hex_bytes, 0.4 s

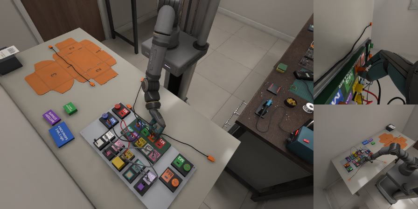R 15 656 297, -40 68 -61, 79 -8 -61, 3, tips 15 28 104, 13 51 106, 5 38 53. Base. Camera 696, 4 82 58, 100 -5 0

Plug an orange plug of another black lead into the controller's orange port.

82680181D86481378EFFF80080D7F38007F3800800800800800800800
